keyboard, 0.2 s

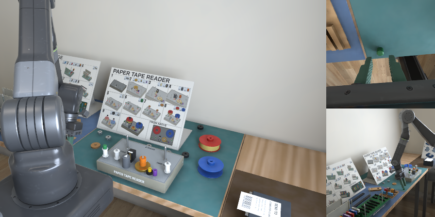R -366 608 862, -15 94 -31, 91 0 -42, 31. Base. Camera 1389, 2 43 90, 100 -4 0

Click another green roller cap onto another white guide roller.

> a1 f2
